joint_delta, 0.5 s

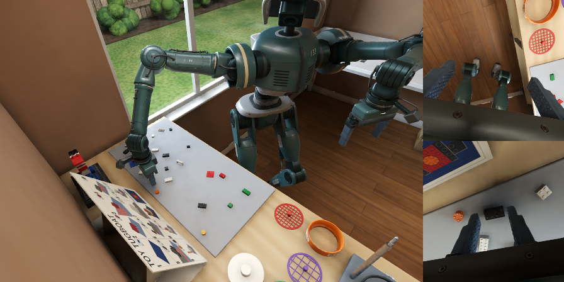R joints 25 108 -75 88 115 -45 41, 203 -648 40, -1 0 -100, -93 -36 1, 42. L joints 109 14 -93 80 -72 95 -114, 475 21 311, 0 0 -100, 0 -100 0, 110. Torso joints 369. Base. Camera 851 -540 797, -71 18 -68, 28 96 -4

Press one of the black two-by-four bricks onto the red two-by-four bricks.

R495480489489497518503500 L500501500501500500500500 B500500500
